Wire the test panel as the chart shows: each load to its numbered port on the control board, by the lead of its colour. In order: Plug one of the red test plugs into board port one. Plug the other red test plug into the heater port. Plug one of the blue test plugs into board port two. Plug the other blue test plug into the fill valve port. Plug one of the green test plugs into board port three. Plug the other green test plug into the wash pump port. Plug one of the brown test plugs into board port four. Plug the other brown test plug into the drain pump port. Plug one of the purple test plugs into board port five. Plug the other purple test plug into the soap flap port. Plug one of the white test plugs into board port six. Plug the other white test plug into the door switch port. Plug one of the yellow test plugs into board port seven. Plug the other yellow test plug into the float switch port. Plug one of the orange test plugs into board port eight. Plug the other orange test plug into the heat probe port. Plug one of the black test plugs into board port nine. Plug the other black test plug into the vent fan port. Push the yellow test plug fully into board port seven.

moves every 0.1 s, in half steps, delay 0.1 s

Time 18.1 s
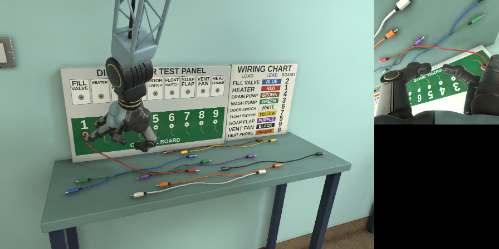C520 R466585432497590543407481532023t500476658i530623659m500522660r470625657e508441331

R630530534487592499500e482558509
R623530534487588501500e484550534
R611528529488580503500
R595528527490568504500
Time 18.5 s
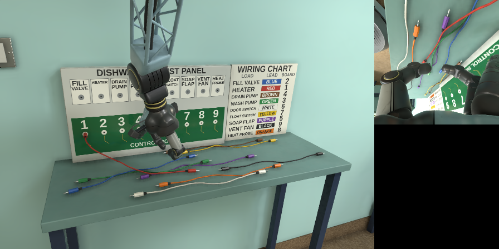C520 R493591437520594529446486583023t500476658i530623659m500522660r470625657e505450337

R576526523492554503500
R553522516494538502500
R531518511497524502500
R516512507498512501500
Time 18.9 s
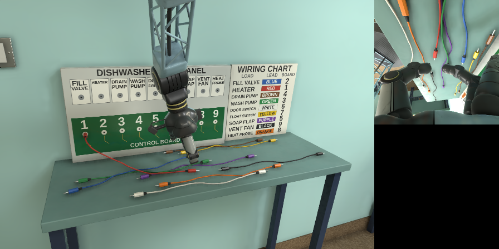C520 R507596441526595516479489597023t500476658i530623659m500522660r470625657e504452347

R507508503
hold
R500500500
hold
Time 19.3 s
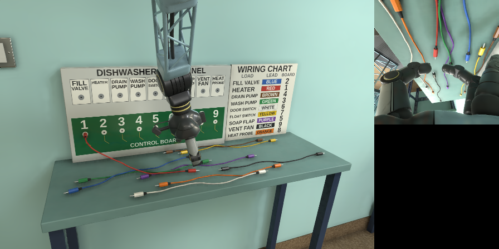C520 R508598442526595515482490598023t500476658i530623659m500522660r470625657e504453348

hold
R497508499503502493500i500502498
R493518500506504487500t500503499i500501499m500495498r500498502
R486534500509508477500t500501500i500502498m500499500r500500501
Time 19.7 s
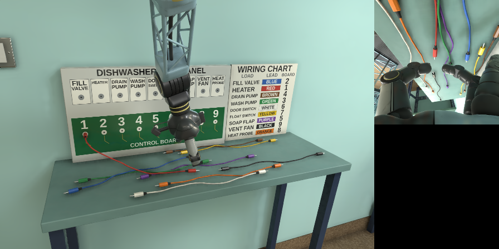C520 R508599442530594516483489598021t500477658i530622659m500521660r470625657e503458345

R483540503513510473500t500502499i500502498m500497499r500499501e486604471
R487542501512508474500t500505498i500499501m500492497r500496503
R490536504509506480500t500501500i500503497m500499500r500500499
R496532500i500504496m500502502r500505496
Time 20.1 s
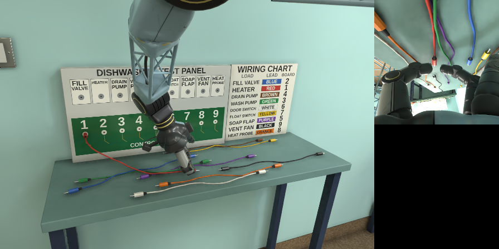C520 R505607443547586521487483598012t500480657i530621660m500516658r470618662e501478340

R497524499502500496500t500500501m500501502r500506494
R500516500t500504501m500496501
R500512500t500504501
Rt500503501m500495500
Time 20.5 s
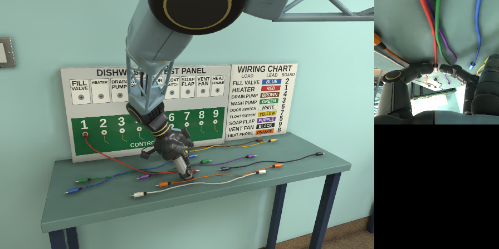C520 R505610442549584522487483598009t500483656i530621660m500515660r470620661e501482340

Rt500502502m500495500
Rt500499501i500503497m500496498r500505496
Rt500505497i500500499m500486491r500502498
Rt500511494i500497503m500478485r500498502
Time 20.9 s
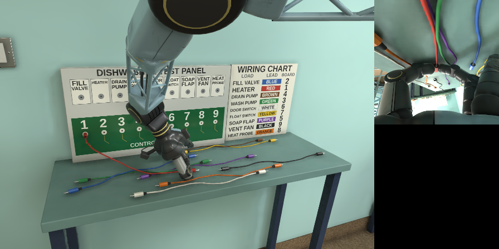C520 R505610443549585521486483598006t500484656i530619662m500513660r470620661e501482341

Rt500513493i500494504m500476483r500493505
Rt500515493i500494504m500474483r500493505
Ri500493505r500493505
R501502502i500492505r500492505
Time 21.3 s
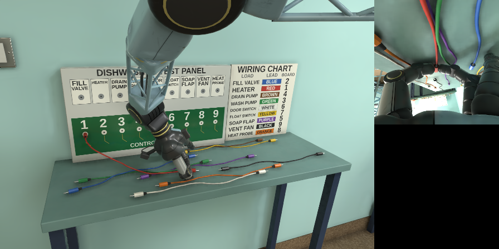C520 R505610443549585522486483598006t500484656i530612667m500513660r470612667e501482341

R501496502i500492505r500492505
R503484501i500493504m500474482r500493504
R503470501t500515491i500492504r500493504
R500452500t500512492i500493504m500479486r500494503
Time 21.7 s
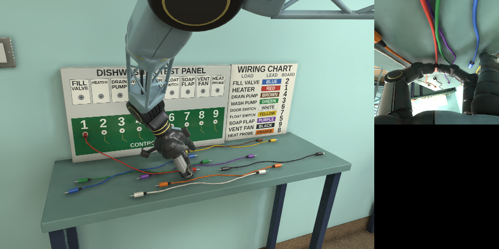C520 R505607443549585522486483598005t500484658i530603673m500512661r470603673e501479340

R500444500t500509494i500491504m500485490r500493504
R501460502t500507496m500489493r500494503
Rr500496501
Ri500498501r500499500
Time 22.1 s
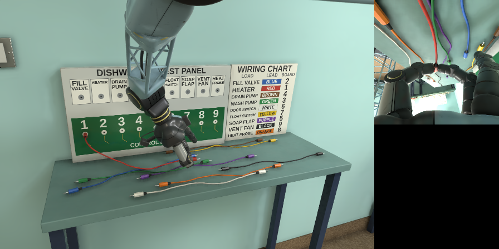C520 R505599443548585522486482598005t500484658i530595676m500512661r470596676e501473339

R500500500r500499500
Re500508496
R497498499500498500500
R494496499500494500500
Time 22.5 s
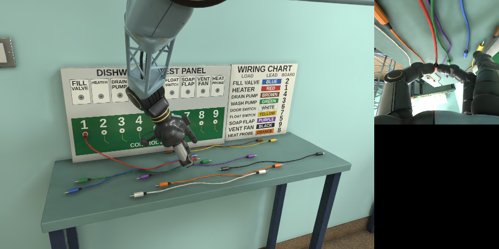C520 R505599443549585522486483597005t500483658i530593677m500512661r470594676e501474338

R483484499501484502500i500501499
R471474499499472503500
R456460497499456503500
R441448497500444504500t500508495m500488493
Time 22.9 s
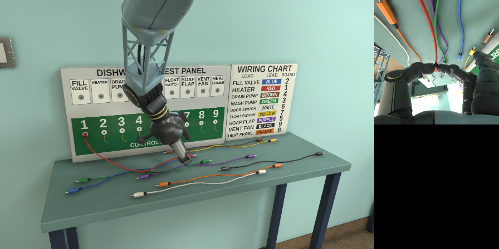C520 R499594443542585531467483593005t500483658i530594676m500512661r470594677e502467333

R429438495502432506500t500510494m500485491
R420430496500424507500t500511493m500483489e522398474
R421428498499424506500t500513491m500480487e527388495
R423430499499428506500t500514490m500478485e532384520
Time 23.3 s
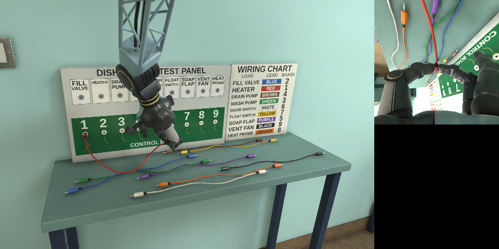C520 R482581442518587546426482564005t500484658i530594676m500512661r470594677e506447329

R428436498499430506500t500516489m500476483e537382548
R431438499496432505500e543382572
R432438500496434505500t500518489m500474483e551384593
R434440501496436505500e557394609
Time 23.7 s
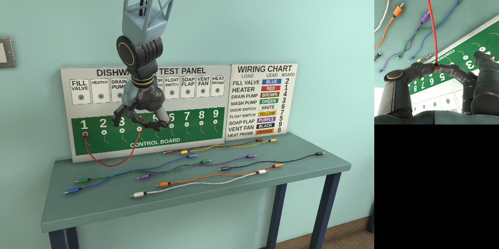C520 R466568442492588546404480521005t500484658i530594676m500512661r470594677e515423342

R437444502494438506500e559410612
R438446503493442504500e559428612
R432448508495442503500e556446616
R426452514494444502500e551466615
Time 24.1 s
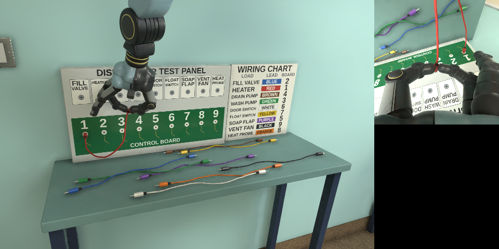C520 R452556441472589535405479478005t500485658i530594676m500513662r470594677e526408362

R430468520494454502500e535492604
R434484527494464502500e519512587
R447500529495478503500m500472481e504524566
R460510527e494530544
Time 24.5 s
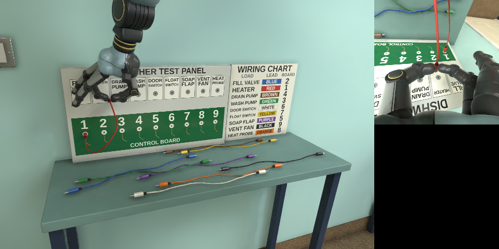C520 R438552446464590524414478454005t500485658i530594676m500513662r470594677e529410378

R477512519
R487510513498500501500t500514490i500499501m500476484r500499500
R494504509t500511492i500496502m500481488r500496501
R499502503t500508495m500486492
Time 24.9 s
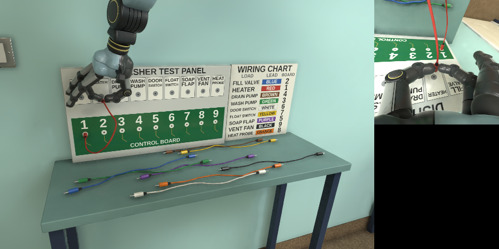C520 R434554449463590523414477454005t500485658i530593677m500513662r470592677e528413381

Ri500499501r500499500
Ri500501499r500502500
hold
R500498507505502504500i500502499r500502499
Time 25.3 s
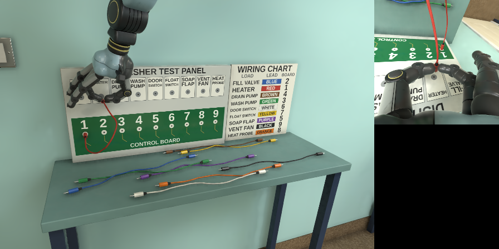C520 R434554449463590523414476454005t500485658i530592677m500513662r470593677e528413382

R499496513510504505500
R500496514511502507500
R497498514510502505500t500509494m500485491r500501500
R496500517t500508495m500486492
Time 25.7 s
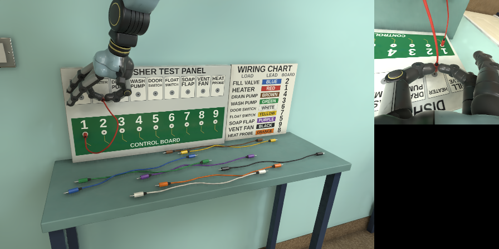C520 R433553452460587530415476454005t500485658i530594676m500513662r470594676e528413380

R494500513t500509494m500485491r500501500
R496502509t500508495m500486492
R498502508
R497500507
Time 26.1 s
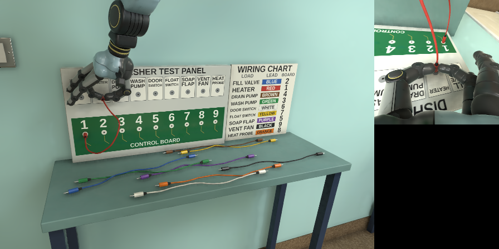C520 R432554454460586530415476454005t500485658i530594676m500513662r470595676e527415381

R495498508t500510493i500501500m500484490
R494496509t500511492m500481488
R492496510t500513491m500478486
R494498509t500514491m500476484
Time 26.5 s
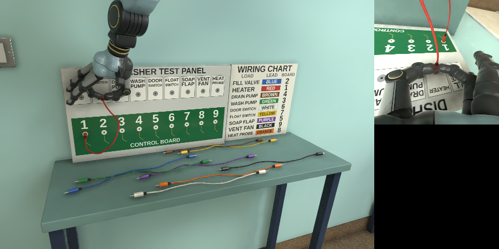C520 R432554455460586530414476454005t500485657i530595676m500513662r470595676e527415381

R494496509t500516490m500473482
Rt500516489m500472480
R495498508i500499500
hold
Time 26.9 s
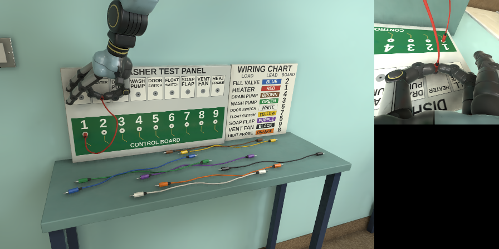C520 R431554455460586530414476454005t500485657i530595676m500513662r470595676e526416381

hold
R497498507t500514491m500475483
R498498504t500506497m500489494
R499498498t500499500m500499500
R501500490503500501500m500501500
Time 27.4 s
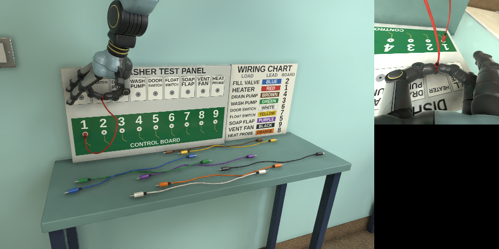C520 R431554455459586530415476454005t500485657i530594676m500513662r470595676e526415381

R503504482504500502500t500499500
R503510475t500502499i500530481m500492495r500529481
R501510478503500501500t500508497i500524486m500484490r500524486
R500510486503500501500t500510495i500509495m500481488r500509495
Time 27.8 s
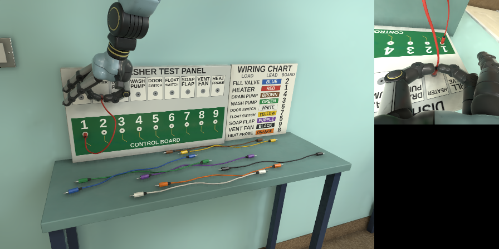C520 R432555451458585532415476453000t500485657i530615665m500508659r470615664e526415378

R500506493t500507497i500492505m500489494r500492505
R500502500t500509495i500492505m500488493r500492506
R499498503t500510495i500492505m500485491r500492505
R500498504i500492505m500486492r500492505
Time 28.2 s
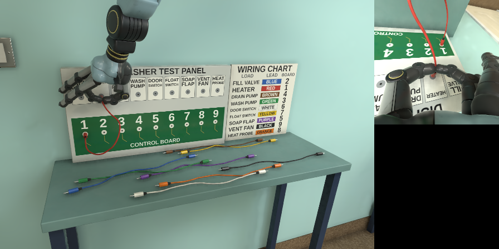C520 R432556450458585533415476453000t500486657i530608669m500506659r470609669e525415377

R500496507t500507496i500492505m500489494r500493504
R497496511501500502500t500509495i500492504m500486492r500494503
R496496517t500511494m500484490
R497496521t500513493m500481488r500496502
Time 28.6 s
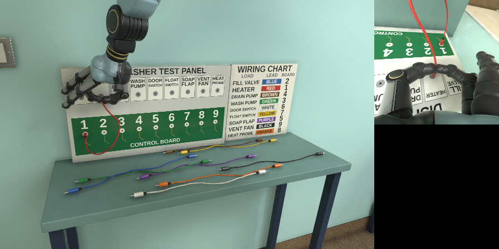C520 R431555451458585533415476453000t500486657i530599675m500506659r470600674e525415378

R496494524t500514492i500497501m500480486r500496502
R494494525i500498501m500479486r500497501
R495494522t500514491i500500499m500478485
Rt500515491i500501500m500477485
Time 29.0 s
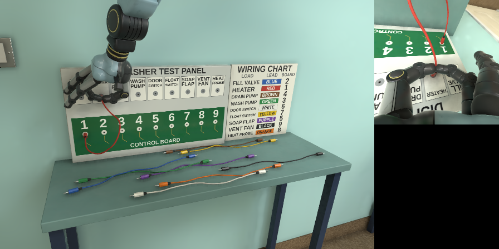C520 R431555452458585533415476453000t500487657i530595676m500507659r470596676e526416379

Rm500476484
hold
R497496521t500516490i500499500m500475483
R497498514
R498500508
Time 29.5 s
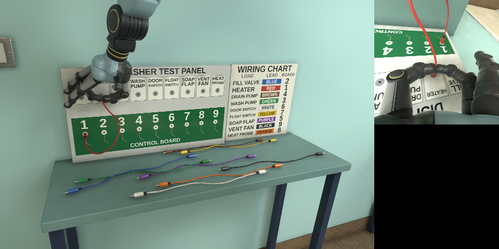C520 R431555452458585533415476453000t500487657i530596676m500507659r470596676e526415379

R499500503i500499500r500499501
R498500501r500499500
R501500502t500510493i500507497m500484488r500507497
R501498502t500498498i500520489m500501497r500519489
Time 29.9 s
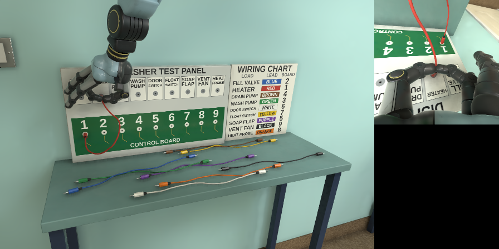C520 R431555452458584533415476453000t500487658i530596675m500507659r470597675e526415379

R499498498t500490501i500523486m500513501r500519489
Rt500488502i500519487m500516501r500516489
Rt500489501i500513490m500515502r500514489
Rt500495500m500506501
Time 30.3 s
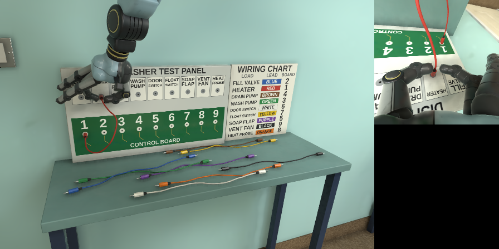C520 R431555451458584533415476453021t500477658i530622660m500521660r470619662e526415378

R501500502m500501500
R506498501
R508492497t500501500m500499500
R516484488
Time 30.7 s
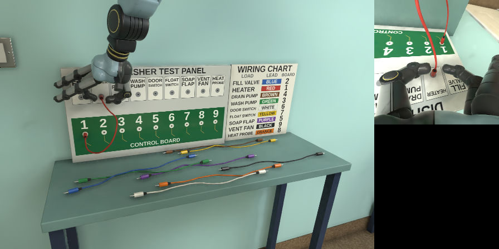C520 R432555452458584533415476453024t500475658i530625657m500523660r470624657e526415378

R524476475
R533476458499496498500
R538480436499490498500
R538496414498480497500
